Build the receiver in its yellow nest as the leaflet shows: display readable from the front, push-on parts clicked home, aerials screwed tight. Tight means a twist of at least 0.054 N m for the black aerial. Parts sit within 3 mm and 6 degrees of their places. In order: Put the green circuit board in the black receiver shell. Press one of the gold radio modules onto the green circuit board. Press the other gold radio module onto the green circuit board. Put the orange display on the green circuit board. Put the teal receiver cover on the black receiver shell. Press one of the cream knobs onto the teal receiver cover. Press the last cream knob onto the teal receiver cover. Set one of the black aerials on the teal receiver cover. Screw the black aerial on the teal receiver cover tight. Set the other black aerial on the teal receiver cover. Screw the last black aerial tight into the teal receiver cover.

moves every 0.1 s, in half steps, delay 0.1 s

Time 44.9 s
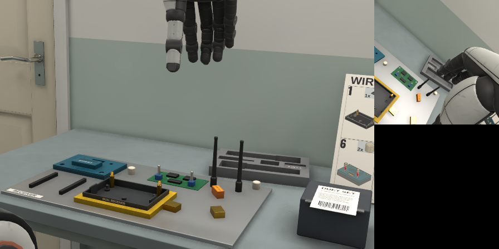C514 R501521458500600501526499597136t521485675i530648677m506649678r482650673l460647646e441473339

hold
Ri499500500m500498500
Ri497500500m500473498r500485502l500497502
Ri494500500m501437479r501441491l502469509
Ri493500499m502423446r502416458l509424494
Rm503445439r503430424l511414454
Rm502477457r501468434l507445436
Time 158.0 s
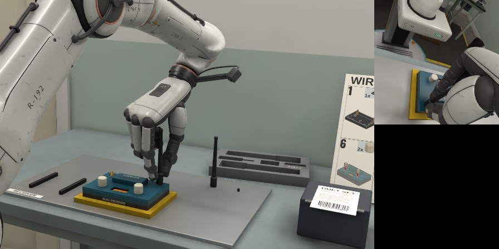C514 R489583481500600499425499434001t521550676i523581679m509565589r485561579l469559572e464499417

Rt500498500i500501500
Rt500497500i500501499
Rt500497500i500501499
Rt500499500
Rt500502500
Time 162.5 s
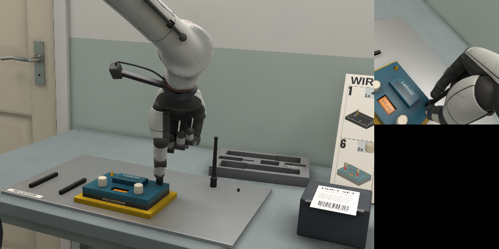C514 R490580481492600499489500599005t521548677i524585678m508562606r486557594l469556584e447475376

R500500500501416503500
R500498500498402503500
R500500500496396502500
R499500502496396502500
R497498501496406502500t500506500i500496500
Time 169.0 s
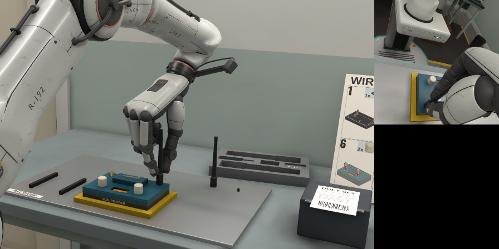C514 R489581481506600493425500434000t520552677i523582678m509564589r486561579l469560572e463500419

Rt501494500i499505500m500501505r500500504l500499502
Rt501496500i500503500m500498509r500496508l501497507
Rt501499500m500495508r500498505l501496509
Ri500499500m499498508r500497508l501499505
Rm499500507r500499507l500500504
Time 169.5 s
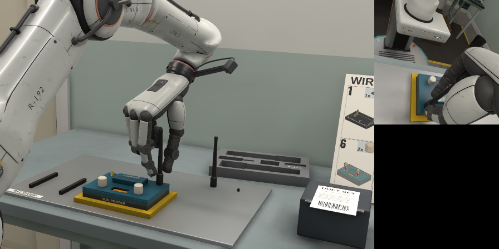C514 R489581481506600493425500434005t521547677i522586678m509560599r486558587l469556581e463500419

hold
Rr500500503l500500502
R499498497500498500500m500500502l501500502
R498498499500478500500l501499501
R498500499500450500500l501499501
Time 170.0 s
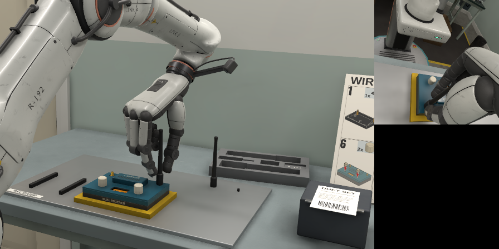C514 R489580481506600494430500429005t521547677i522586678m509561605r486557594l470556584e462500419

R498500496500422500500l501499501
R497500493500402500500
R497498493500390500500
R499496494498388499500
R499496494499388497500
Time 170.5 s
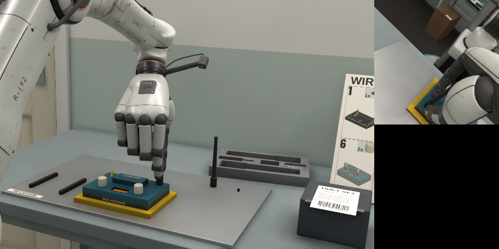C514 R489581480508600501512501401005t521547677i522586678m509561606r486557594l470555584e450492414

R501496494499390497500
R501496494498392499500
R503498495498394499500
R503498495501396498500
R502498497503398499500
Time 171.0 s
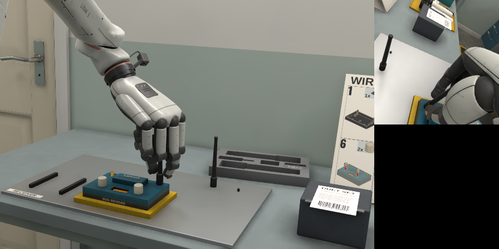C514 R489581480503600507591500458005t521547677i522586678m509561606r486557594l470555584e440478390

R502498497502400501500
R502498497500400500500
R502498497503410499500
R499498497503430499500
R501498498502448501500
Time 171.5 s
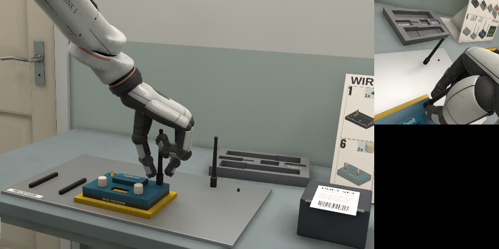C514 R489581480497600507592500539005t521547677i522586678m509561606r486557594l470555584e437473368

R501498498502454501500
R501498498503456502500
R501498498503456502500
R502496501502462501500
R502498501502466501500
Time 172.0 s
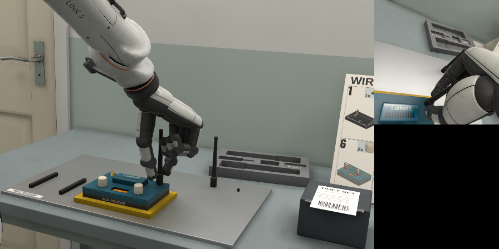C514 R490581480494600505568501573005t521547677i522586678m509561606r486557594l470555584e436473363

R500498500502468501500
R501498498502470501500
R500498500502470501500
R502500501501468503500
R502498501501466503500
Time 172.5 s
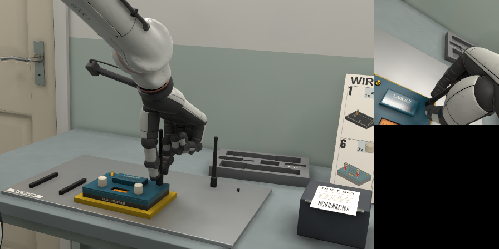C514 R490581480493600503543501590005t521547677i522586678m509561606r486557594l470555584e438473365

R500498500503464502500
R500498500502460501500
R500498500501456503500
R501498503501448503500
R501498503501438503500
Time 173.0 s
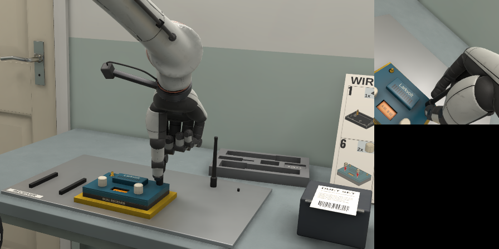C514 R490581480492600500504500600005t521547677i522586678m509561606r486557594l470555584e443474371

R500500500501428503500
R500500500501422503500
R499500502499412502500
R500500500498400503500
R500500500498396503500
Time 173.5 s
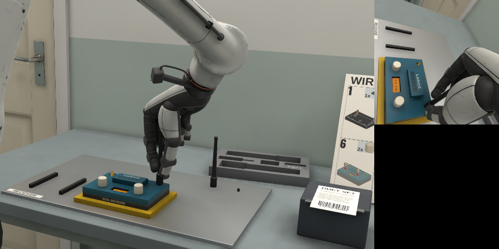C514 R490580481495600495432500573005t521547677i522586678m509561606r486557594l470555584e458480388

R500500500496398502500t500502500i500499500
R498500499496406502500t500506500i500495500
R498500499494424501500
R498500499494454501500t500506500i500495500
R498500499494482501500t500503500i501495500
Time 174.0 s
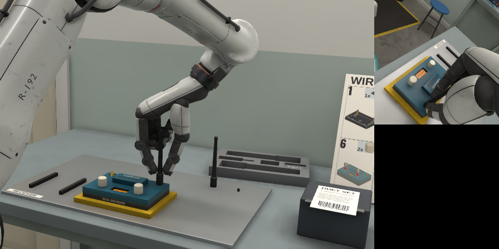C514 R490580481500600493400500506000t521552677i523581678m509561606r486557594l470555584e467492406

Rt500502499i500498499
Rt501509497i502493497m500500498r500500498l500500499
Rt501516495i502487495m500499495r500500496l500500496
Rt502519493i503483494r500500496l501500496
R499498497500508500500t502518494m500500495r500500496l501501496
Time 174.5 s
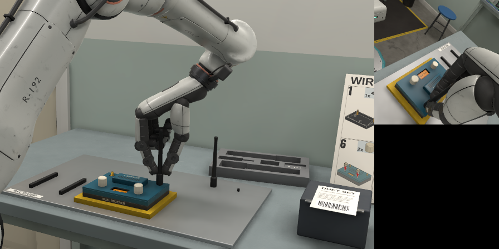C514 R490581481499600491400500504000t521554677i523579678m509561602r486557590l470555581e467493407

R500500496500534500500m500500495r500500496l501501496
R500500496500562500500r500500496
R501500494501584498500m500500496r500501496l500501497
R500502493501598498500m500500496r500501496l500501497
R500502493501604498500
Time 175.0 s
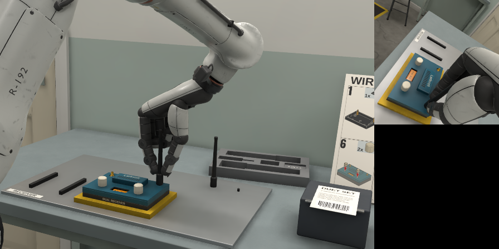C514 R490581481494599492420501560000t519554676i523579678m509561595r486557584l470557576e462483394

R499502494504606498500t505518494m500500496r499501496l500501497
R497502493504594498500
R495502492502584497500t506518494m500501497r499502498l500501498
R497504493502578497500
R497504493502568497500t507518494m500502498r500502499l500501499
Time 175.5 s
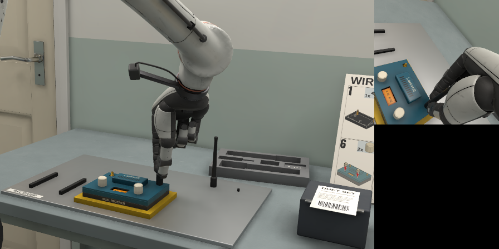C514 R490580480490599499494501600000t519554676i523579678m509562591r486559581l469559573e446474374

R494504494500556496500
R494504494499548497500
R496504495499544497500
R496504495499540497500
R496504495499534497500
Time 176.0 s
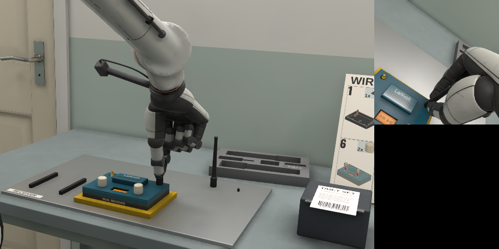C514 R490580480491600503539500592000t519555676i523580678m509564590r486560580l469559572e438473366

R496504495498532499500
R498504496498532499500t507517494i502484494m500500499r499501499
R498504496498532499500
R498504496499532497500
R497504498499532497500
